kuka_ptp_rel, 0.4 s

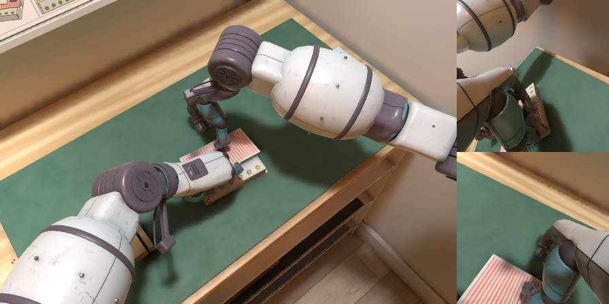R joints 52 20 -38 84 31 -86 41, 744 -79 837, -33 14 -93, 94 -6 -34, 38, tips 23 17 142, 23 97 144, 9 54 93. L joints 68 39 -79 93 99 -39 -66, 636 -15 838, 19 -24 -95, 12 97 -22, 1, tips 24 -43 133, 27 -74 135, 9 -54 93. Torso joints 537. Base. Camera 301 190 1579, 44 -31 -84, -61 -79 -2

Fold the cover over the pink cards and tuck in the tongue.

R: PTP_REL {A1 0.35, A2 -0.15, A3 0.06, A4 -0.75, A5 0.10, A6 0.25, A7 -0.36}
R: GRIP(36.2)
R: SET_thumb({thumb_x 0.4, thumb_y 0.9, thumb_z -1.0})
L: PTP_REL {A1 0.01, A2 0.00, A3 -0.03, A4 0.03, A5 -0.07, A6 0.03, A7 0.08}
L: GRIP(7.1)
L: SET_thumb({thumb_x 0.0, thumb_y -1.2, thumb_z -0.1})
